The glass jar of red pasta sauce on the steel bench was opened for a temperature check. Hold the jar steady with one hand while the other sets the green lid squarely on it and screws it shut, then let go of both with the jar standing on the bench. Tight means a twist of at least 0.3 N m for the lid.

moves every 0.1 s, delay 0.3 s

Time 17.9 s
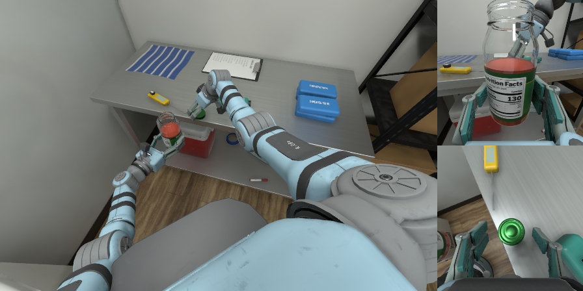C556 R480644394462587532565501576085e523587319 L457642355549511587587500451074e444609253

hold
R501499499500500500460
R501499499500500500460
R501499499500500500460
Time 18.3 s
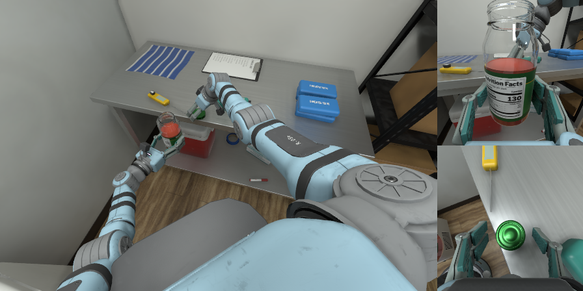C556 R480645394462587532565500576085e522585320 L457642355549511587587500451074e444609253

R500499499500500500460 L500498499
R500499499500500500490
R500499499501500500490
R500499499501500500490
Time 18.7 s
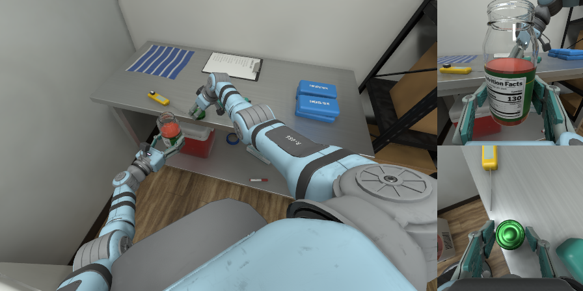C556 R480645394462587532565500576059e523585320 L457642355549511587587500451074e444609253

R500499500500500500500
hold
hold
hold
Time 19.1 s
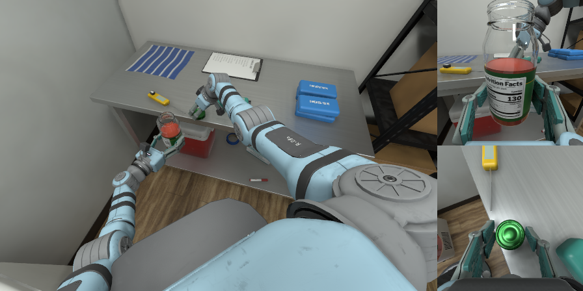C556 R480645395462587533565500576059e522585320 L457642355549511587587500451074e444609253

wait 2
R508489496
R518481493
R530485491
R539494492 L500499500
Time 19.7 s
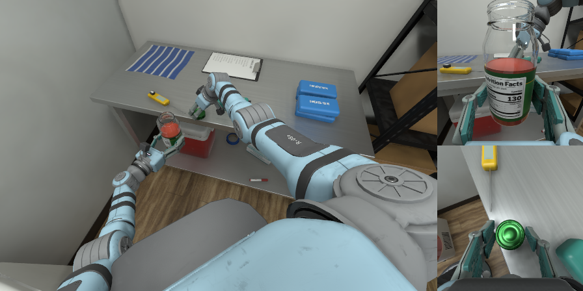C556 R480645395462587532565500576059e524587319 L457642355549511587587500451074e444609253

R544498492
R545500493 L499500500
R545501493
R544500493 L499500500
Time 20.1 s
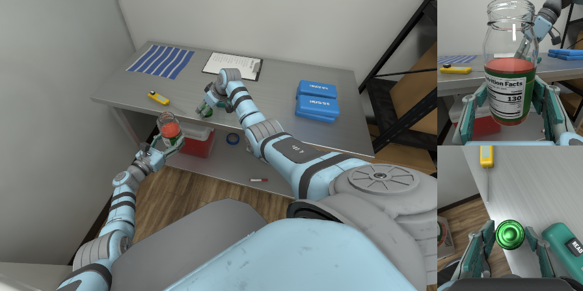C556 R495639391462586533565500576059e536597315 L456642355549510587587500451074e443608254

R544500493 L499499500
R545500493 L499499500
R546500493 L499499500
R545500493 L499500500
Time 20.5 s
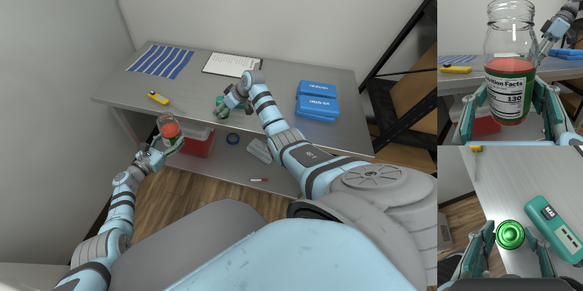C556 R511639389462586533565500576059e551601312 L456643355549510587587500451074e443608254

R541505493
R535510494
R522513496 L499499499
R509512498
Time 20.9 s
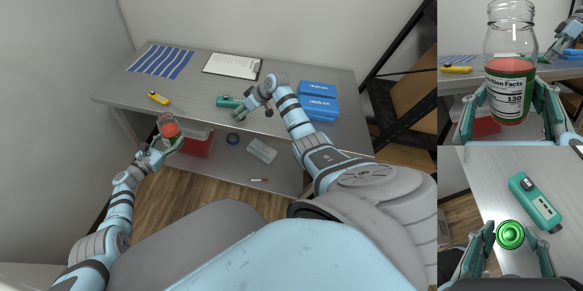C556 R531640386462587533565500576059e567600309 L456643355549511587587500451074e442607255

R503508499 L499499500
hold
hold
R500500499
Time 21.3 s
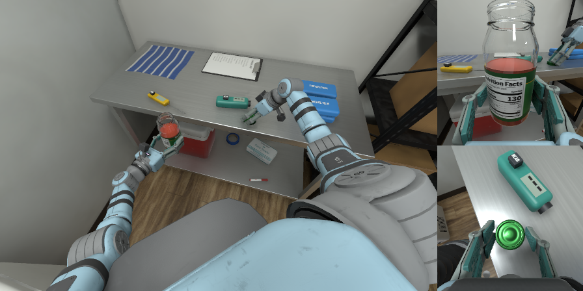C556 R537645385462587532565500576059e571599307 L455643355549511587587500451074e441606255

hold
hold
hold
L500497499
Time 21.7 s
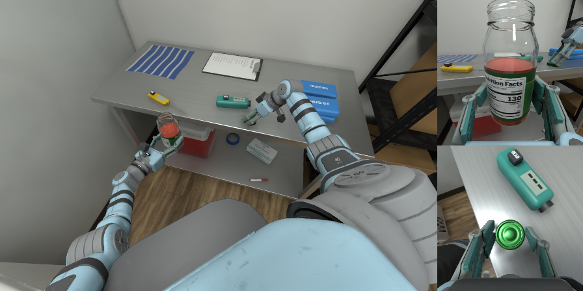C556 R537645385462587532565500576059e571600307 L455643355549511587587500451074e441606256

hold
hold
hold
R500500499500500500526
hold
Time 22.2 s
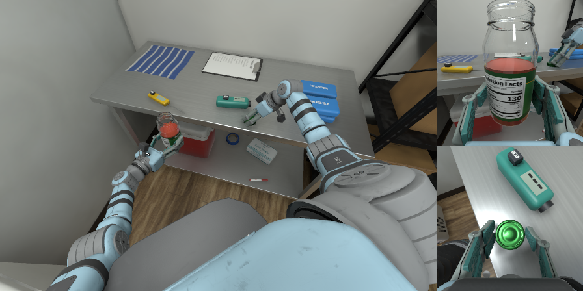C556 R537645385462587532565500576059e571600307 L455643355549511587587500451074e442607255

hold
hold
hold
hold
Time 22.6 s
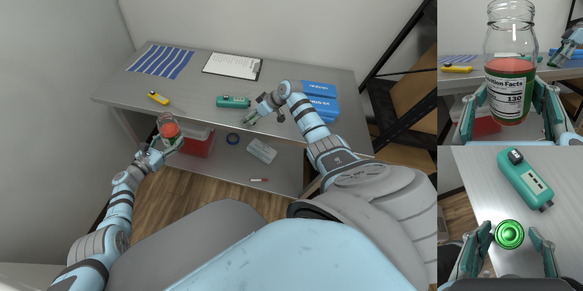C556 R537645385462587532565500576086e571600307 L455643355549511587587500451074e442607255

R500498499498500497500
R500497500494500492500
R499497501490500487500
R498499501488500485500
R498501500488500485500
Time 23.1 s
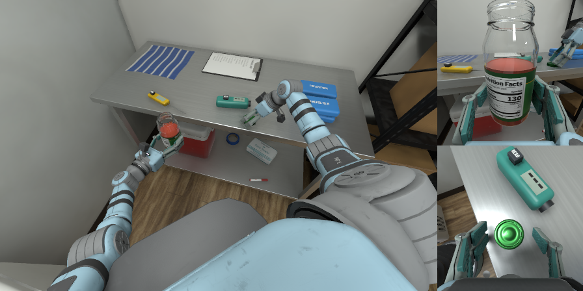C556 R537645385464588530565500576085e568599309 L455643355549511587587500451074e442607255

R499503500488500485500
R500503500488501485500
R500503499488501485500
R499502498491500488460
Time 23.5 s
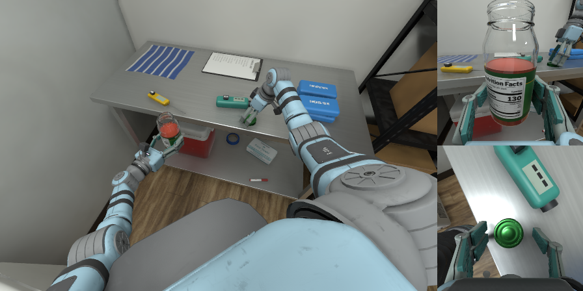C556 R537645385482597515565500576085e554593318 L455643355549511587587500451074e442607255

R499500498496499493460
R500498499500499497460
R500498499501500499460
R500499499500500499490
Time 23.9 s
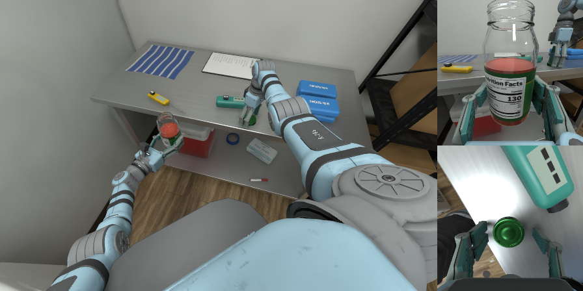C556 R536647385499600500565501576072e542580326 L455643355549511587587500451074e442607255

R500499500500500500490
R500499500500500500490
hold
hold
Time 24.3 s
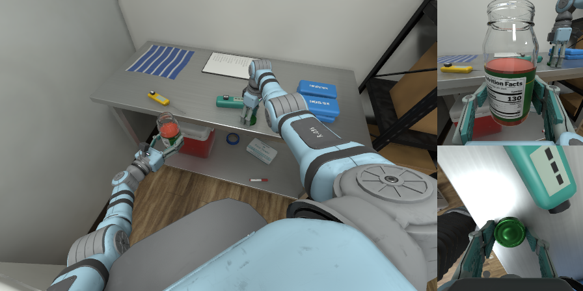C556 R536647385500600500565500576059e541580326 L455643355549511587587500451074e442607255

hold
hold
hold
R492495499500493500500
R481490498500485501500
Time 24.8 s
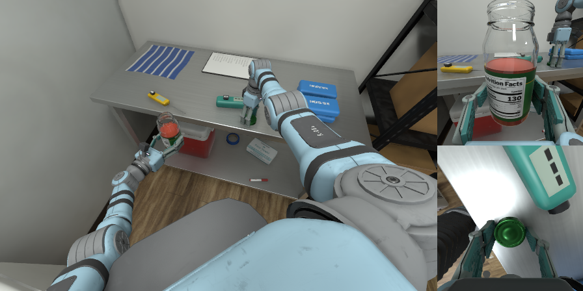C556 R536647385500600500565500576059e541580326 L455643355549511587587500451074e442607255

R468482497499475501500
R458477496499466502500
R454472495499461502500
R453469493500459501500
R454467491500459501500
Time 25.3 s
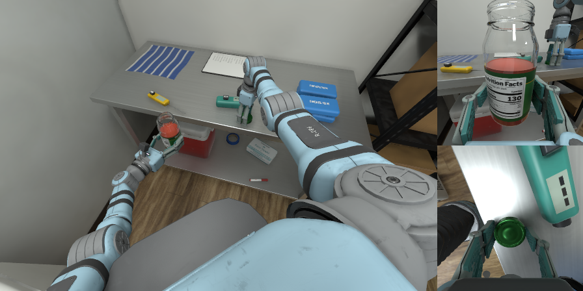C556 R524641385499600499537501593059e535578326 L455643355549511587587500451074e442607255

R455467489500459501500
R456465487500458501500
R457464486501458501500
R460466484501459501500
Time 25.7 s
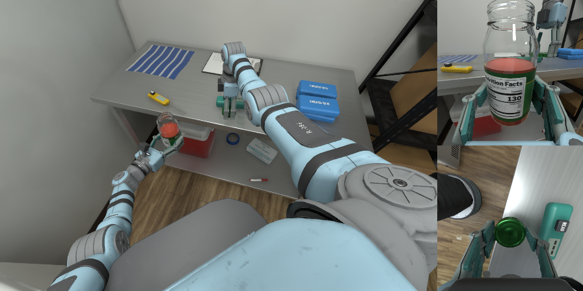C556 R506628382499600498479501598059e524572326 L455643355549511587587500451074e442607255

R461468482500458500500
R462470480500457500500
R463475479501458500500
R464483477501458500500
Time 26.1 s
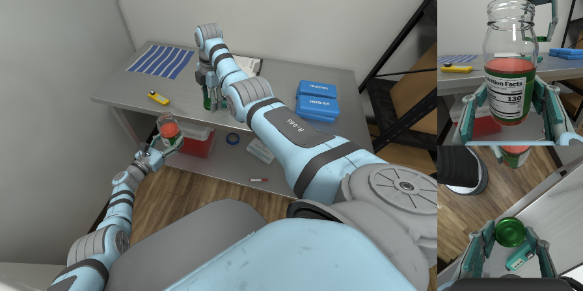C556 R488614377500600499426500568059e514567323 L455643355549511587587500451074e442607255

R465489475500457500500
R466495474500458500500
R468498475500460501500
R475499479499469501500
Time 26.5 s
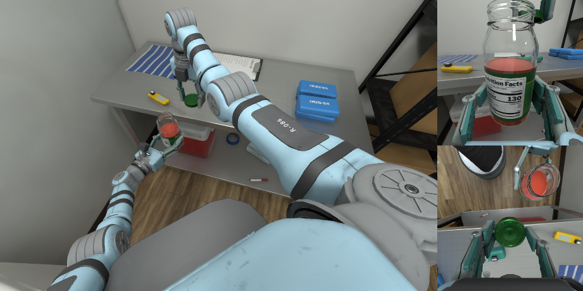C556 R473606368501600500401501513059e504564318 L455643355549511587587500451074e442607255

R483499485499478501500
R491499491500488500500
hold
hold
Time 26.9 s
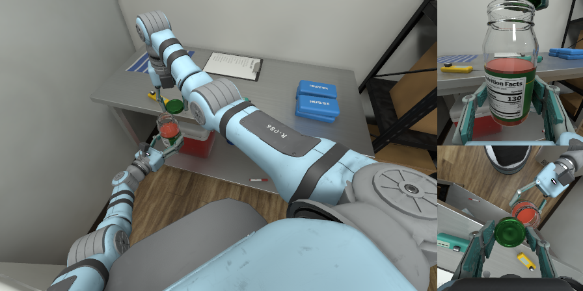C556 R463606360500600500405500470059e498564314 L455643355549511587587500451074e442607255

R501499500500500501500
hold
hold
hold
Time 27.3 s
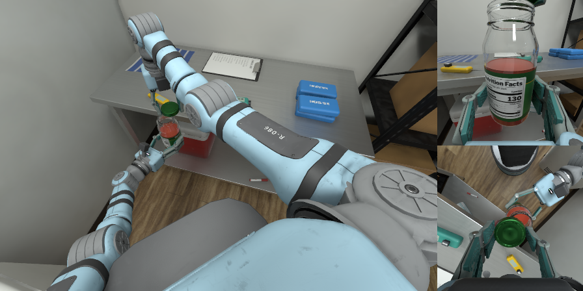C556 R461606359500600500407500464059e497564313 L455643355549511587587500451074e442607255

R493502493
R486506488
R487510489
R491511493
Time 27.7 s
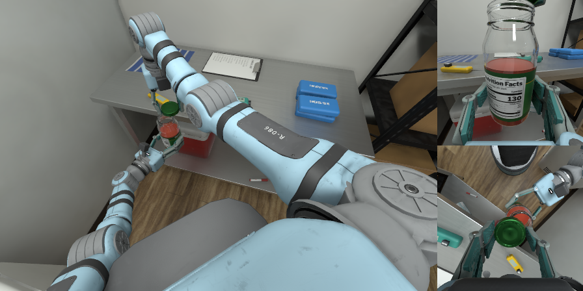C556 R460606358500600500407500464059e497564313 L455643355549511587587500451074e442607255

R497511497
R500510499
R501506500
hold
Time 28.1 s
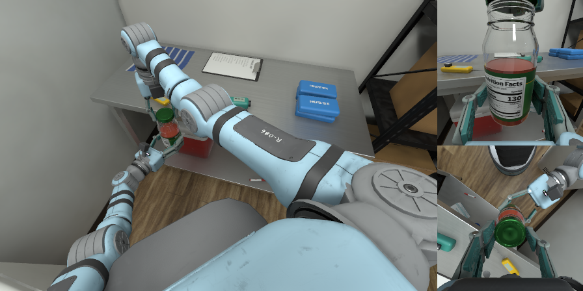C555 R456612356500600500407500464059e495565311 L455643355549511587587500451074e442607255

hold
hold
hold
R501501499
R501503499500502499500
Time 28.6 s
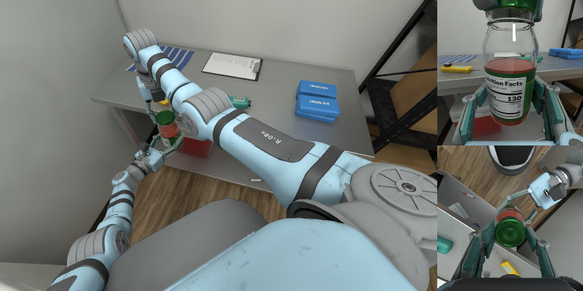C556 R456613356499600500407500464059e495566311 L455643355549511587587500451074e442607255

R501502499500510499500
R500501499500522499500
R500501499500538500500
R500502499500550500500
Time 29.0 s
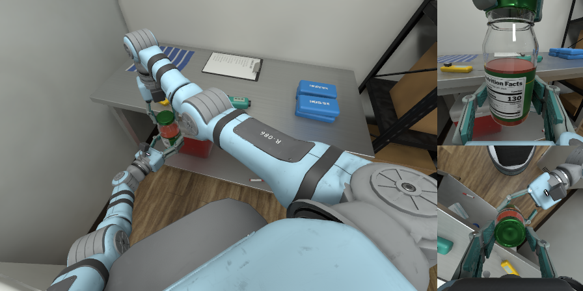C556 R456613356500600500405500468059e495566311 L456643355549511587587499451074e442607255

R501502499500557499500
R501502499500558499500
R501502499500557499500
R501502499500557499500
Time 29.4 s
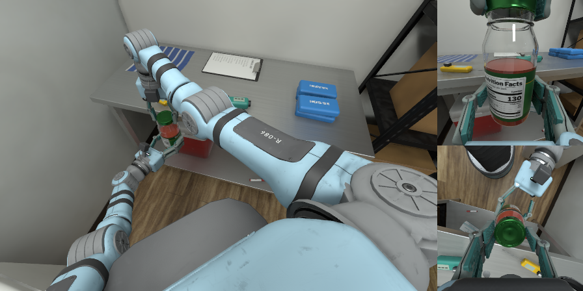C556 R456613356499600500402499522059e495566311 L455643355549511587587500451074e442607255

R501502499500558499500
R501502499500557499500
R501502499499558499500
R501502499499558500500
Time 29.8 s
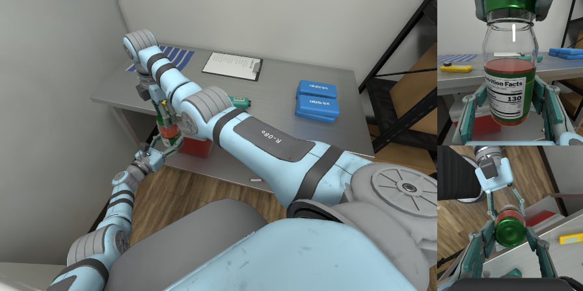C556 R456613356500600500458499591059e495566311 L455643355549511587587500451074e442607255

R501502498500558500500
R501502498500558500500
R501502498499558500500
R501502499499557500500 L500498500
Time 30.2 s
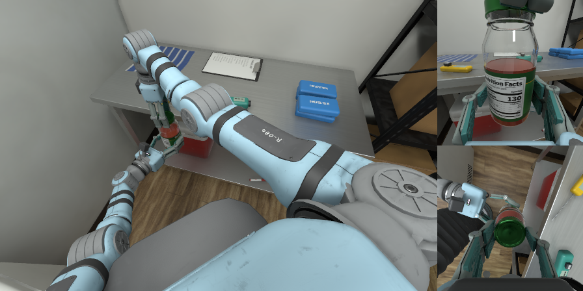C556 R456613356500600500528500596059e495565311 L455643355549511587587500451074e442607255

R501502499499558500500
R501502499500559500500
R501502498500558500500
R501501498500557500500
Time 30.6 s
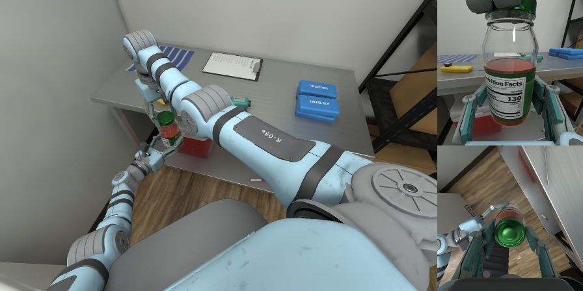C556 R456614356500600500593500536059e495565311 L455643355549511587587500451074e441606256

R501502498500558500500
R501502498500558500500
R501502498500557500500
R501501498500554500500
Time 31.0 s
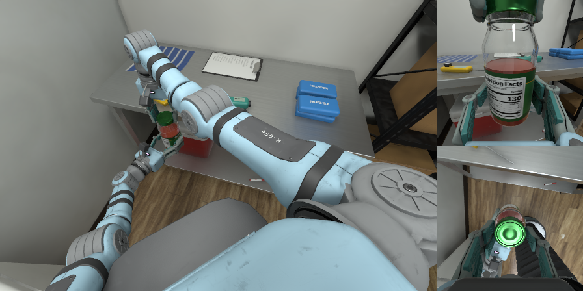C556 R456614356500600500594500465059e495566311 L455643355549511587587500451074e441606256

R501501499500541500500
R501502499500526500500
R501502499500513500500
hold
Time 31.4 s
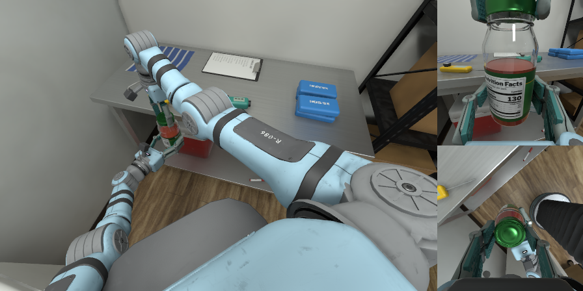C556 R456614356500600500539500408059e495566311 L455643355550511586586500450074e441606256

hold
hold
R500503500501504500521
hold
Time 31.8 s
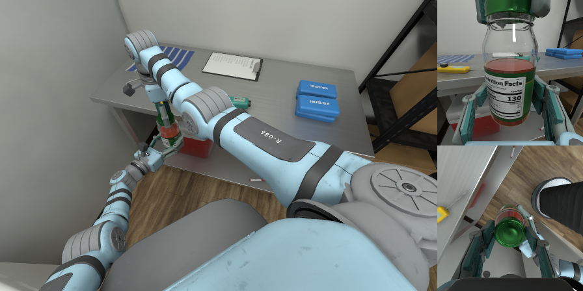C556 R456614356500600499532499405059e495566311 L456643355552511585585499448074e440605257

hold
R500499499
R500498499500495500500
R500498499500482500500
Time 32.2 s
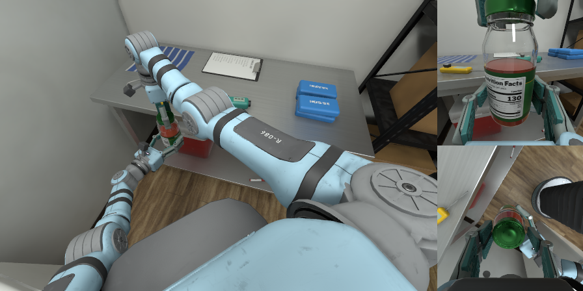C556 R456615356500600500529500404080e495567311 L455643356549511587587500451074e442606255

R501497499500468500500
R501497499500459500500
R500498499501455500506
R500500499501453500500
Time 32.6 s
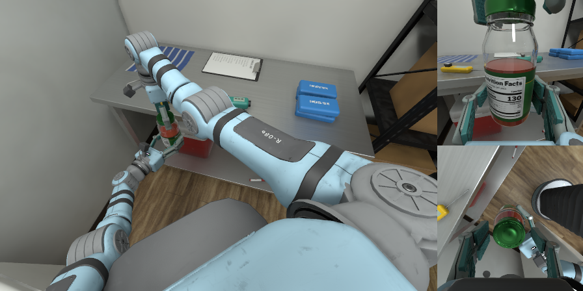C556 R456614356500600500551500414080e495566311 L455643355549511587587500451074e442606255

R500502499500453500507
R501503499500454500500
R501503499501453501504
R500505499501453502500
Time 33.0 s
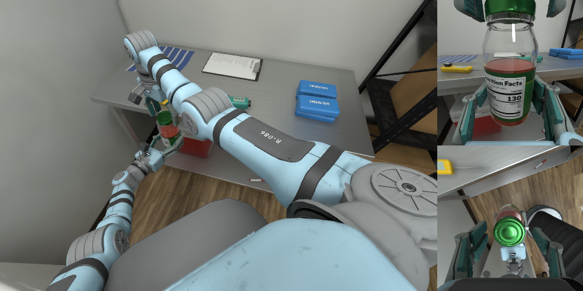C556 R456614356500600500593500464091e495566311 L455643355549511587587500451074e442606256

R500506499502454502500
R500506499503453503500
R500507499505454505500
R500508499506454506500
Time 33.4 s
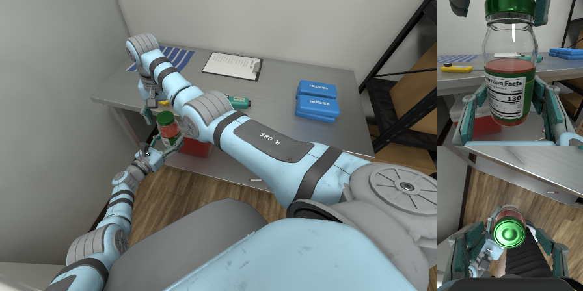C556 R456616356498600500598502522095e496570310 L455643355549511587587500451074e442606256

R500510499508456507500
R499513500510461510500
R498519500512472516500
R497526500513486525500
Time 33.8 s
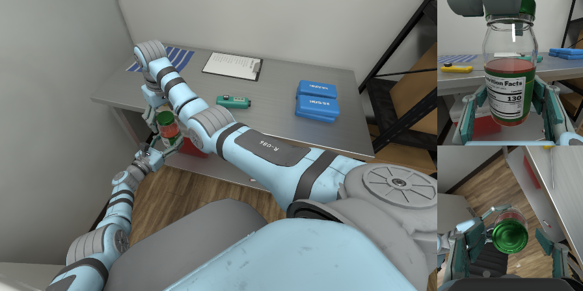C556 R456620356488599505556503582095e498580308 L455643355549511587587500451074e442606256

R499523500509496524460
R501512499504500513460
R500503499501501504460
R499500499500501501460
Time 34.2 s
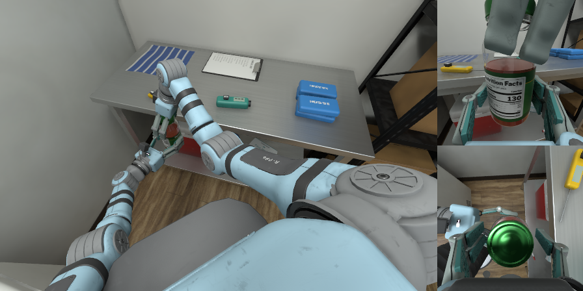C556 R455628357459590514533500595093e508600301 L455643355549511587587500451074e442606256

R499500499500500500490
R500500499500500500490
R501499499500500500490
hold
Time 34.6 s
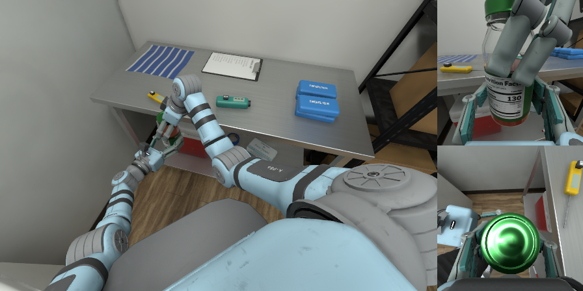C556 R455629356456588515533500595075e510601300 L455643355549511587587500451074e442606256

hold
L500498499
hold
hold
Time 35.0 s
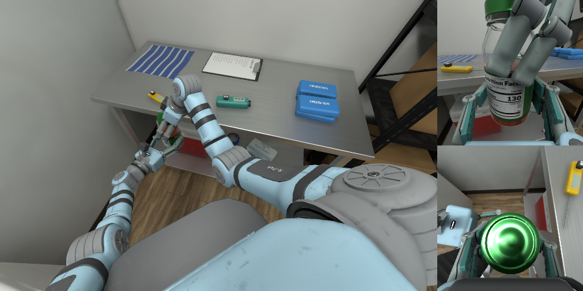C556 R455629356456588515533500595075e509601300 L455643355549511587587500451074e441606255

R500500499
hold
hold
L500498499501500500536
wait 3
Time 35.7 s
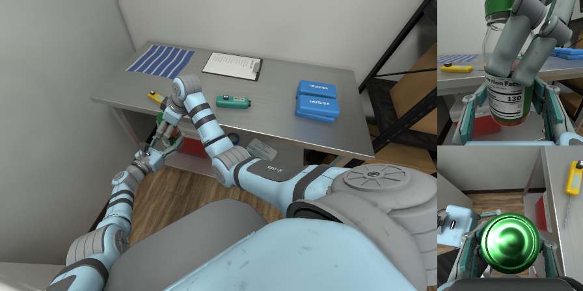C556 R455629356456589515533500595075e509601300 L455643355549511587587500451075e441606255

hold
hold
L497499493500500500510
L491497481
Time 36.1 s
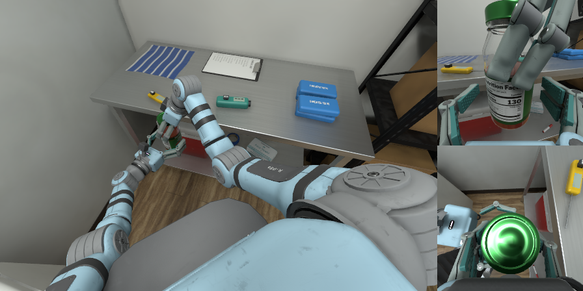C556 R455630356456588515533500595075e509601300 L455643355549510587587500451110e442606255

L485496469
L481495462
R507495499501501500500 L481495462
R518494501 L484496466
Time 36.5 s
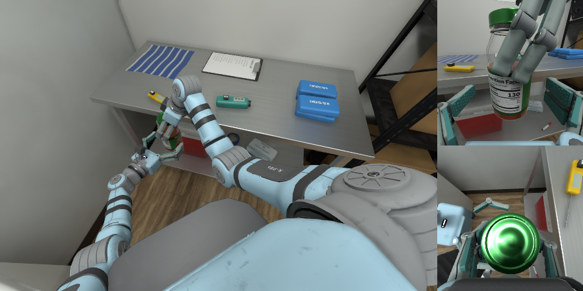C556 R455630356456588515533500595075e509601300 L450642347549511587587500451120e443613246

R529493503500506500500 L490497477
R538493505500513500500 L497498489
R542493506500518500500
R544491506500519500500
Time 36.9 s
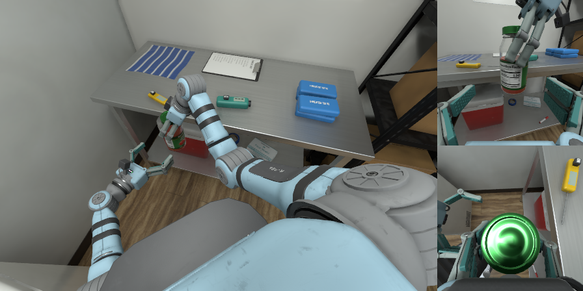C555 R462628357456588517536500593075e514604300 L445641336548511587587500451120e443620234

R544490506499520499500
R544491505499521499500
R544493505500521499500
R544493505500520500500
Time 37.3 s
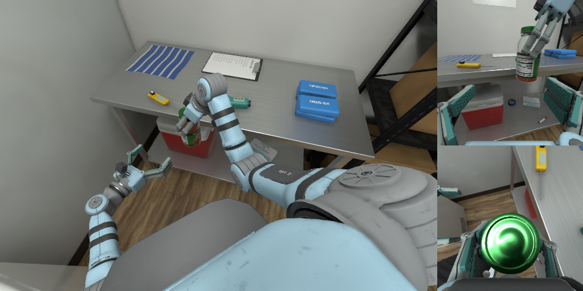C556 R478625359462588528559500581075e524609300 L444640336549510587587500451120e442620233

R545493506500520500500
R546493506500521499500
R544493506500521499500
R544493505500521499500
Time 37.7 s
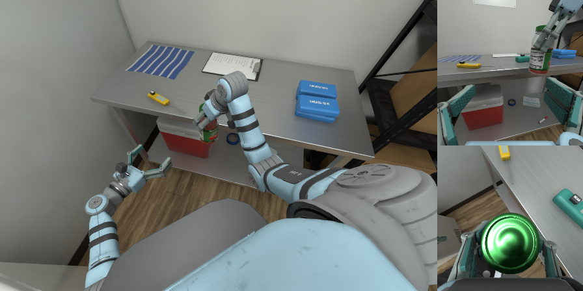C556 R499623362472588538582501557075e537611301 L444640336549510587587500451120e442620233

R544494505500521499500
R545494505500521499500
R545494505500520499500
R546495504500520499500
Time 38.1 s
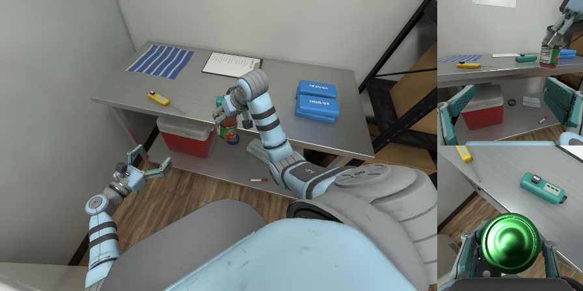C556 R514621364483588544594501534075e551610303 L444640336549510587587500451120e442620233

R545495504500521499500
R544495504500521499500
R544495504500520499500
R545496504500520499500
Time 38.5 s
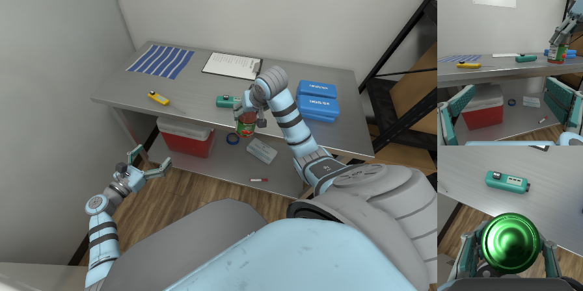C556 R535619366498588547600501502075e566605303 L444640336549510587587500451120e442620233

R545497504500521499500
R544497504500520499500
R543497503500520499500
R543497503500520499500
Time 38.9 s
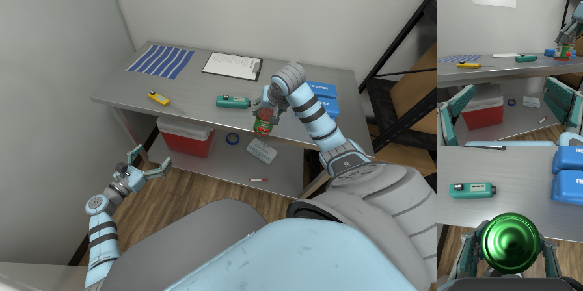C556 R553619368512589545596501473075e581597303 L444640336549510587587500451120e442620233

R544497503500521499500
R544497503500520499500
R538501502501518499500
R531508502501514499500
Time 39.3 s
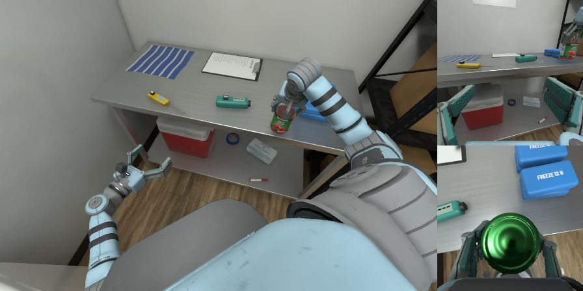C556 R569619370523589540586501450075e591588302 L444640336549510587587500451120e442620233

R520513500500509499500
R509514499499504499500
R501510498
hold
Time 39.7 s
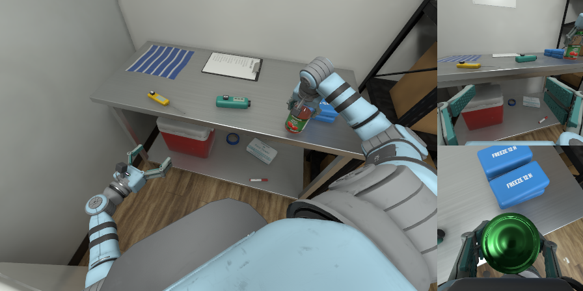C556 R582623371531588535574501433075e595584300 L444640336549510587587500451120e442620233

hold
hold
hold
hold
